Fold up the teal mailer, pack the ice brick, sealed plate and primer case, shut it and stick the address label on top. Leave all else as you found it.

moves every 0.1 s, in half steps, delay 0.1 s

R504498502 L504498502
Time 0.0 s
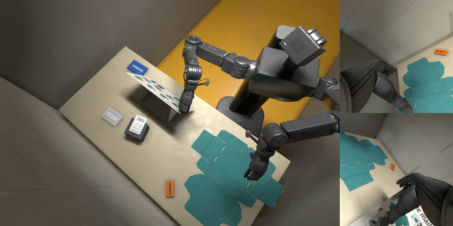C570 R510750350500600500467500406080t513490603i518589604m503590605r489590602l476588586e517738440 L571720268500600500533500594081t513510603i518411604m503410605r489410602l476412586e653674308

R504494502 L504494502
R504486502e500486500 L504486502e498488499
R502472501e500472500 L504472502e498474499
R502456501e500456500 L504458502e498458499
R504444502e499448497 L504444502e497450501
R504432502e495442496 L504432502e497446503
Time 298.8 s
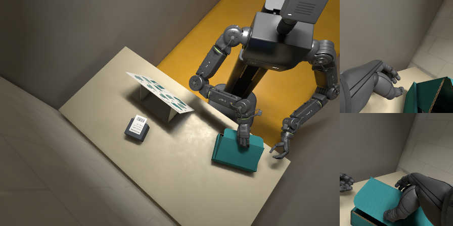C570 R590771306534588468472477407062t512502604i518577605m503577605r489577602l477577591e526760390 L627787287417539461461509592016t513474604i517446606m503446605r490447602l477444592e710766377

Rt500501501r501497500 L463532390498542488500t500496500i500506500m500505500r500506500l500506500
L456534394498542488500t500496500i500506500m500505500r500506500l500506500
Rr501498500 L450536400498542486500t499496500i500506500m500505500r500506500l500506500
L445536406496542487500t499496500i500507500m500505500l500505500
Rt500504500i500498500m500499500r500499500 L440530429496534489500t500496500m500505500
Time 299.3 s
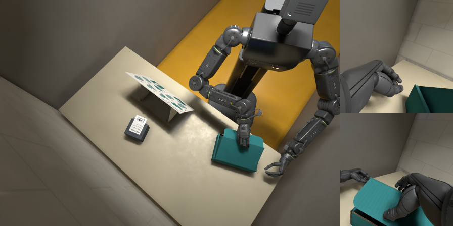C570 R590771306534588468472477407062t512502605i518577605m503576605r490576602l477577591e526760390 L617795265412546487492512599003t513469604i517454606m503453605r490456603l477454592e701757351

Rt501507500i500496500m500498500 L437522459498522492500t500496500m500504500
L434518489t500495500
Rt500506500 L434516510t501489496i500505498m500503498
Rt500506500i500497500m500496500l500496501 L446512515t501495498i500502499m500502499
Ri500497500r500499500l500492501
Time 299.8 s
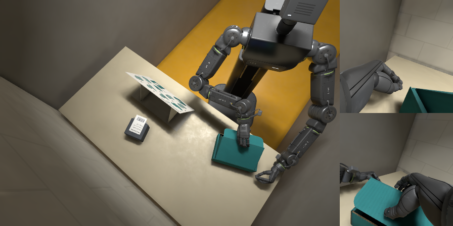C570 R590771306534588468472477407055t513507605i518573605m503575605r490577602l477577591e526760390 L605801259413549498505514599000t512465604i518459605m503458605r490457602l477456592e684753339

Ri500497500m500496500l500493500 L487502506499500498500t501495499
Ri500498500m500496500l499499500 L497500503
Rt499501500m500497500l499505499
Rl500502499 Lt501496498
Rm500497500l500501500 Lt501497499i500499500
R499502503492500502500t500499500l501500500
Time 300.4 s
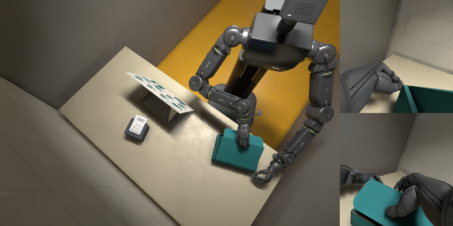C570 R590771306534588468472477407048t513510605i518569605m503572606r490576602l477574592e526760390 L602801260413550498505514599000t511466605i518460605m503459605r490457602l477456592e681754339

R499508503481502506500t499497500i500502500m500500499l500502500 Lt501495498i500501500
R499512504467502508500t499495500i500505500m500502500l500503499
R502516506459500511500t499495500i500506500m500504500
R502518506457500511500t499497499i500503500m500502500r500499500
R501518504458500513500t499498499m500501500 Li500501499
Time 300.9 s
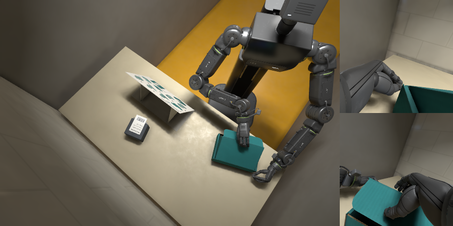C570 R589772305531584455472463411055t513505605i518573605m503573605r490576602l477575592e527763394 L602801260413550498505514599000t512466604i518459605m503459605r490457602l477456592e681754339

R501518502456500514500r500498500l499501500e512528544
R501518502456500514500t499506500i500496500m500497500
R499520503456500514500t500515500i500492500m500494500r500497500l499499500
R499518503456500512500t500525498i499486499m500492499l500499500
R501520502458500513500t502537491i499481497m500489498r500493500
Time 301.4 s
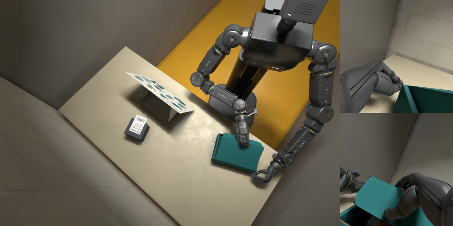C570 R589775305523569432477435427052t514506604i518571605m503572605r490573602l477575592e529769404 L602801260413550498505514599000t511466604i518460605m503459605r490457602l477456592e681754339

R502526506462500512500t501529492i499484497l500499500
R503530510471500509500t500517495i500489498m500495499
R502534514483500505500t498499500i500496499m500499500l500498500
R502534514494500502500t497487504i500500501m500501501l500496500
R504536513504500499500t497482504i500503501r500499500l499498500 Lt501496499
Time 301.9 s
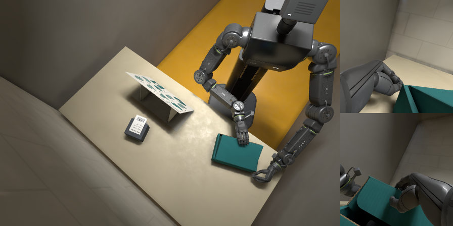C570 R590780306519552417483418445019t516532601i517563605m503564604r490567602l477572592e535774412 L602801260413550498505514599000t511466604i518460605m503459605r490457602l477456592e681754339

R504528511515500495500t497480503i500504501m500502501r500501500l500498500e497498503
R502518512529500491500t497481500i500507500m500505500r500504500l500502500e488494495
R502508512538500488500t499491500m500505500e479486486
R502502512544500486500t500498500i500503500r499502500
R504504511546500486500t501500500i500501500m500503500r499501500l500502500
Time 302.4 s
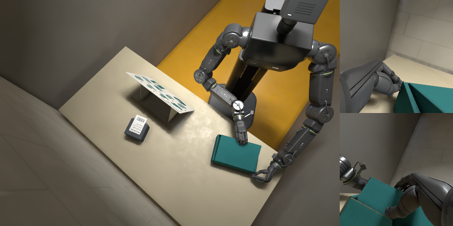C570 R590785308521561424480427435051t512507604i517570606m503571605r490571602l477571592e534774412 L602801260413549498505514599000t511466604i518460605m503459605r490457602l477456592e681754339

R504508513548498487500
R505516515548498487500t500498500i500502500m500502500r499501500l500502500
R505522515548498487500l500502500 Li500499500
R504530513542500487500m500499500
R501536510532500490500r500497500e494490481
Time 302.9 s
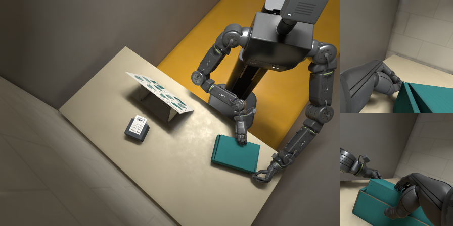C570 R591788311528581449474455415054t513506604i517572606m503575605r489576602l477574592e530770407 L602801260413550498505514599000t511466604i518460605m503459605r490457602l477456592e681754339

R500534508519500494500m500498500e496496489
R500524506r500494500e498498494
Rr500494500 Li501499500
Rr500494500
Rr500494500 Lt501497499
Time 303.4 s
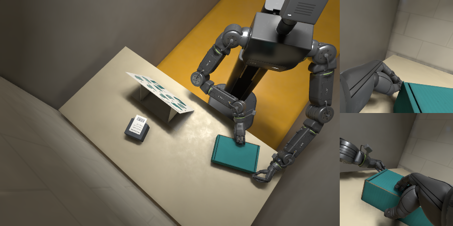C570 R592794313532586461472469409054t513506605i517573606m503573605r489575602l477575592e530769405 L602801260413550498505514599000t511466604i518460605m503459605r490457602l477456592e681754339

Li500499500
hold
hold
R498456501t500505500i500496500m500494500r500493500l500495500 L539478490t501498499i501498500m500499500r500499500l500499500
R491416499500498500500t500511500i500490500m500489500r500488500l500490500 L576458480499500498500t500500499i501496500m500498500
R466390492498492507500t500511500i500489500m500489500r500495500l500489500 L603436488494500494500t500506500i501490501m500492500r500493500l500494500
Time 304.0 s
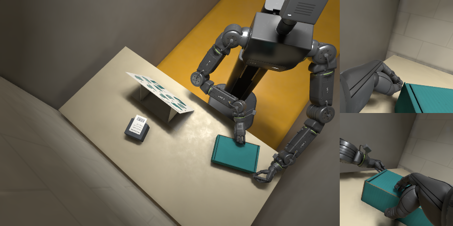C570 R592791313532586461472469409050t513508605i517571606m503570605r489569602l477572592e529769404 L604800259413550498505514599000t511467604i519460605m503458605r490457602l477456592e682754339

R441396487496482514500t501511499i500495499m500497499r500497500l500496500e428434470 L604424511488502487500t500503500i501490502m500496500r500497500l500497500
R419406482493474519500t500499500i500498500m500499500r500498500e408416481 L598420538483502478500t500507501i500488501m500492501r500492500l499493500
R406414481492470521500t500499500i500499500m500499500l500499500e403404491 L592420559480502475500t501503500i499496499m500497500r500497500l500496500
R399418479490470522500t501514497i500490498m500494499e408400500 L591434576476504472500t501507500i499494499m500492500r500492500l500494500
R399420479490470522500t500502500i500498500m500498500l500500499 L592452586475504472500t501511500i499490499m500488500r500489500l500491500
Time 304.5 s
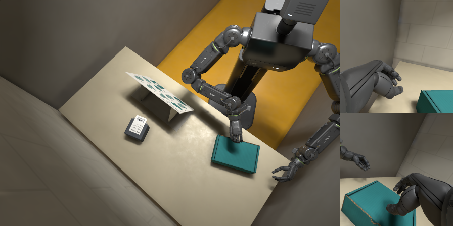C570 R580772310529588462487464407034t513516604i517563605m503563605r490562602l477565592e515756400 L624786262419558493507522597011t511472604i519448606m503450605r490450602l476449592e706741341

R399420477490470522500t500509498i500495499m500497499l500499500 L595474594475504472500r500491500l500492500
R399420477493470523500t499494501i500504501m500502501 L597490595475504472500r500493500l501492500
R399420477493470523500 L598500597476504472500t500502500i500499500m500498500e578472593
R401420479493472523500 L595504596476504472500e568472596
R405424479491474519500 L587504590478504476500e557466589
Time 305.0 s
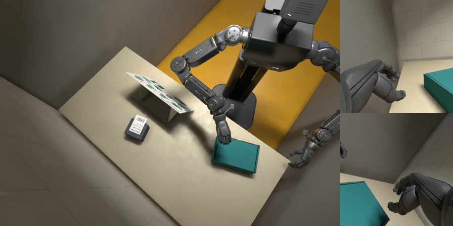C570 R556754305521590462517459411028t513519604i517560605m503561605r490562602l477563592e499734402 L647781282434573481515538591032t512483604i518439605m503439605r490438603l477438592e728732358

R414432481493476519500 L580506582480504477500e547468584
R431446486494480514500 L574506575483504478500e540462573
R458466492 L566506571483504480500e531472572
L561504569483504480500e526492588
L566504571481504481500e512538632
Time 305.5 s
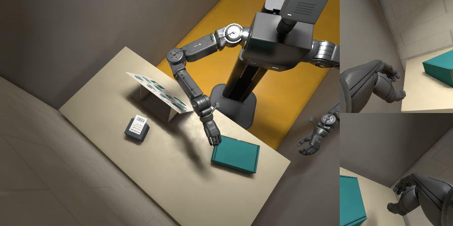C570 R541743301517591461535458416030t512518604i517561605m503561605r490562602l477563592e494721405 L663782298446579472525547585031t512483604i518439605m503439605r490438603l477437592e738724375

L584504580480502477500e484592696
R501498504 L600506590477500474500e442628734
R501498504 L607508599476500470500e406624729
L603510600476502470500e389596694
L600510598476502470500
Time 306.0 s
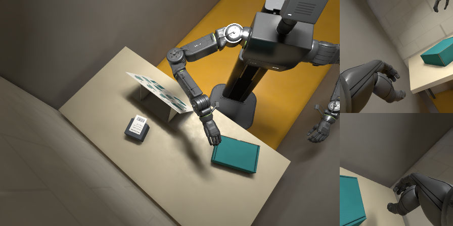C570 R541742301517591461535458416030t512518604i517561605m503561605r490562602l477563592e494720405 L682783315459582460535554576031t512483604i518439605m503439605r490438603l477437592e733741413

L585510584480502475500
L555508556
L528504529
hold
hold
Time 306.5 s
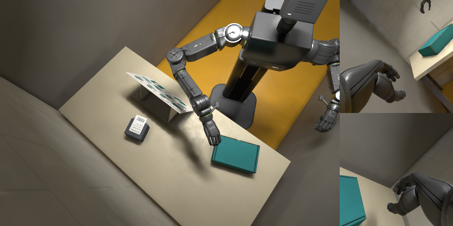C570 R541742301517591461535458416030t512518604i517561605m503561605r490562602l477563592e494720404 L695784327470582451543557569031t512483604i518439605m503439605r490438603l477437592e717749436

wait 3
L501500502
L503502501
hold
hold
L501498502
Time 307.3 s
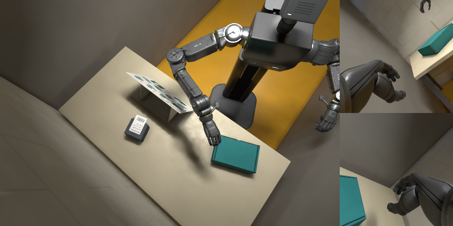C570 R541743301517591461535458416030t512518604i517561605m503561605r490562602l477563592e494720404 L695785327470582452543557570031t512483604i518439605m503439605r490438603l477437592e717749436

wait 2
B500498500
B501493500
B503484500
B505474500
B506465500
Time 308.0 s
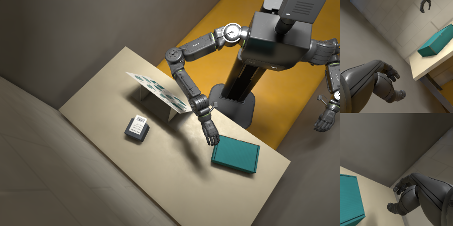C570 R538742301516591461535458416030t512518604i517561605m503561605r490562602l477563592e491720405 L692785328469582452543557570031t512483604i518439605m503439605r490438603l477437592e714749436

B507456500
R497500503500498500500 B508449500
B510443500
B511438500
B511434500
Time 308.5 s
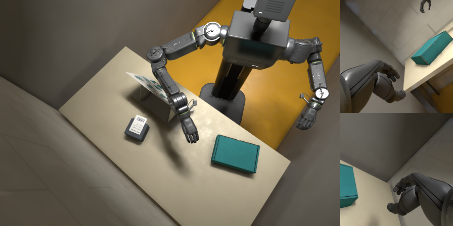C570 R512742305517591461536458416030t512518604i517561605m503561605r490562602l477563592e468720408 L666785331470582452543557570031t512483604i518439605m503439605r490438603l477437592e691749439

B511431499
B512429499
B512429500
B511431500
B511434500
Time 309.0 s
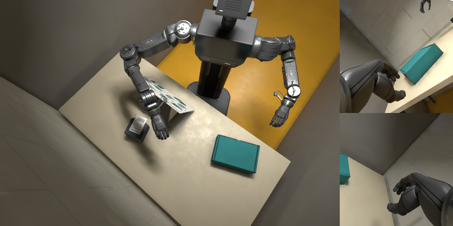C570 R479743309517591461535458416030t512518604i517561605m503561605r490562602l477563592e432720412 L633785335470582452543557570031t512483604i518439605m503439605r490438603l477437592e655749444

B511437500
B510442500
B508448500
B507456500
B506464500
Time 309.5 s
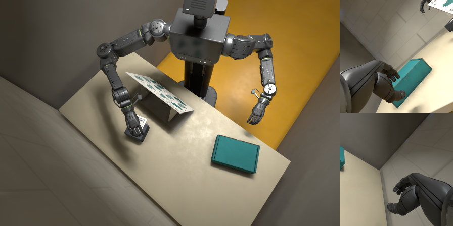C570 R444743314517591462535458416030t512518604i517561605m503561605r490562602l477563592e400720417 L599785340470582452544557570031t512483604i518439605m503439605r490438603l477437592e623749448

B505473499
B503482500
B501491500
hold
hold
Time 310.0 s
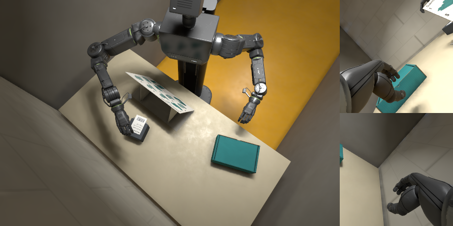C570 R434743315517591462535458416030t512518604i517561605m503561605r490562602l477563592e387720418 L588785341470582452544557570031t512483604i518439605m503439605r490438603l477437592e610749450

hold
hold
hold
hold
hold
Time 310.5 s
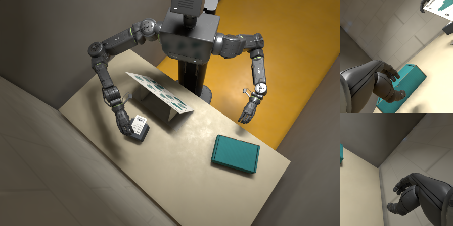C570 R434743315517591462535458416030t512518604i517561605m503561605r490562602l477563592e388720419 L588785341470582452543557570031t512483604i518439605m503439605r490438603l477437592e610749450

hold
R493520530490488495500
R484542555481476487500
R476558577474468483500
R471560581471468480500
R470562579471468480500
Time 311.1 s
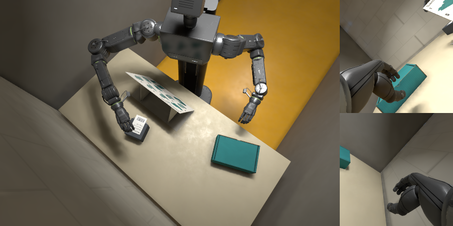C570 R433748322526586457542450424030t512518604i517561605m503561605r490562602l477563592e386722428 L589785341470582452543557570031t512483604i518439605m503439605r490438603l477437592e610749450

R470562579471470482500
R472564582477476486500e523572581
R471566589487484493500e526558582
R472574597503496503500e519530586
R474578603514504512500e509492587
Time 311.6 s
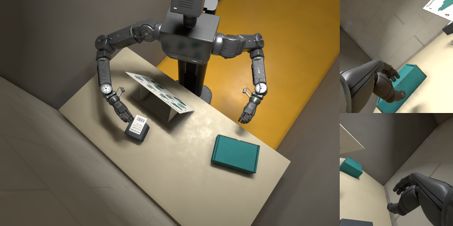C570 R427761339544574449548433444030t512518604i517561605m503561605r490562602l477563592e389735445 L589785341470582452543557570031t512483604i518439605m503439605r490438603l477437592e610749450

R474580605520510517500e503468587
R475574600521510519500e499454576
R483554572517506514500
hold
hold
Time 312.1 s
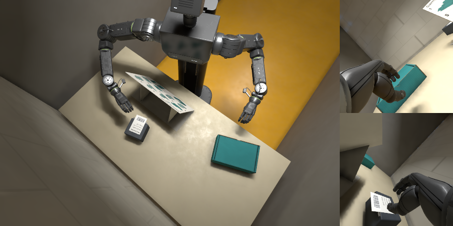C570 R422776358534582455551443435030t512518604i517561605m503561605r490562602l477563592e390731462 L589785341470582452543557570031t512483604i518439605m503439605r490438603l477437592e610749450

hold
hold
hold
R503528501489502491500
R504556501476502483500
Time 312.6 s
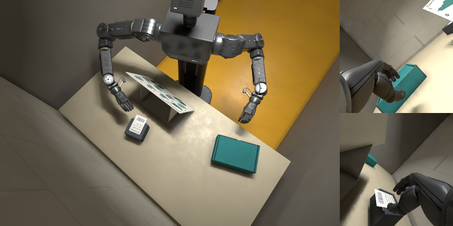C570 R421778361533585458552447433030t512518604i517561605m503561605r490562602l477563592e390730463 L589785341470582452543557570031t512483604i518439605m503439605r490438603l477437592e610749450

R508580498467502475500e598660517
R511582494465502475500e609652499
R520570483472502479500
R529552472481502485500
R537532459489500491500
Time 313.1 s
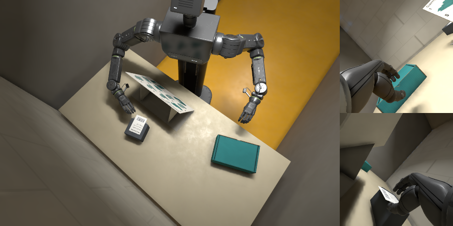C570 R423791359544568442541427445030t512518604i517561605m503561605r490562602l477563592e407757464 L589785341470582452544557570031t512483604i518439605m503439605r490438603l477437592e610749450

R537518452
R528508464
hold
hold
Rt500503500i500497500m500497500r500498500l500499500
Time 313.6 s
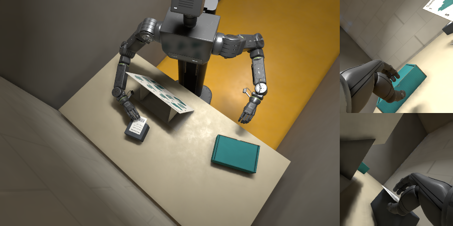C570 R429796352547563438538423449030t512518604i517561605m503561605r490562602l477563592e413764457 L589785341470582452543557570031t512483604i518439605m503439605r490438603l477437592e610749450

Rt500505500i500495500m500495500r500495500l500497500
Rm500495500
Rt500504500i500495500m500494500r500496500l500496500
Rt500503500i500495500m500494500r500496500l500496500
Rt500503500i500495500m500494500r500496500l500496500
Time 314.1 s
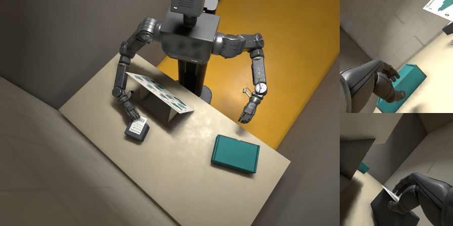C570 R429796351546564438538423449020t513523604i517556605m503556606r490557602l477560592e413764457 L589785341470582452543557570031t512483604i518439605m503439605r490438603l477437592e610749450

Rt500503500i500495500m500494500r500496500l500495500
Rt500504500i500495500m500494500r500496500l500495500
Rt500504500i500495500m500494500r500496500l500494500
Rt500504500i500494500m500494500r500496500l500494500
Rt500504500i500494500m500499499r500496500l500494500
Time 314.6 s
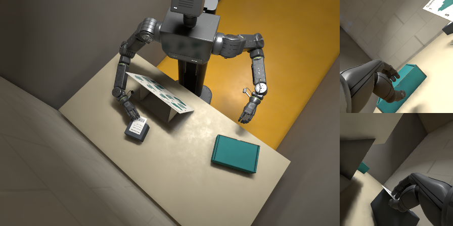C570 R429796351546564438538423449008t513527604i517548606m503547606r490551602l477552592e413764457 L589785341470582452543557570031t512483604i518439605m503439605r490438603l477437592e610749450

Rt500502500m500497499r500495500l500494500
Rt501508498i500496498m500495498r500491500l500492500
Rm500495498
Rr500495500
Rr501497499
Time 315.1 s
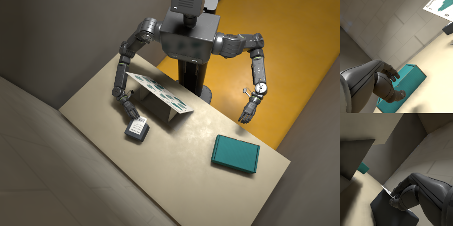C570 R429795352546563438538423450004t512529605i518545606m503547607r489544603l477542592e413764457 L589785341470582452543557570031t512483604i518439605m503439605r490438603l477437592e610749450

Rt501506498i500495498r501497499
Rt501507498m501495498r501497498
Rt501508497i499494498
Rt501509497
Rt501510496i499493497
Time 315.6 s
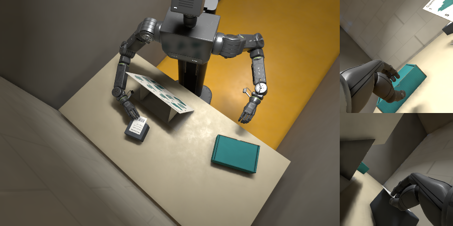C570 R429795351546563438538423450002t513530604i518545605m503546606r489543603l477541592e413764457 L589785341470582452543557570031t512483604i518439605m503439605r490438603l477437592e610749450

R495482506503500501500m500494497
R487444519505498503500t501510497i500492497r501496498
R477406528505496503500t501510496i499491496m500493497r501495498e443436537
R472382538506492505500t502511496i499491496m500496498e434418542
R479374528506490505500t502512495i499490496m500497499r500498499l500499500e442426529
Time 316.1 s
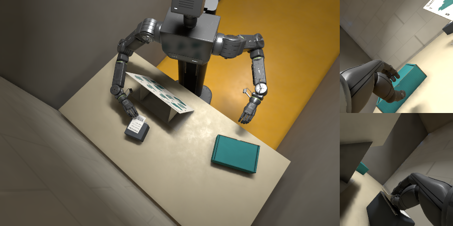C570 R428788353546565439540424448000t513534603i518543605m503542604r490541602l477541592e409760461 L589785341470582452543557570031t512483604i518439605m503439605r490438603l477437592e610749450

R489372512506490505500t502514495e447430511
R498378482506490505500t502515494i500489495e446434482
R510388451506490505500t502516493i499488495m501497499r500498499
R518400423510494505500t502518492i499487494m501496498
R524408411515506508500
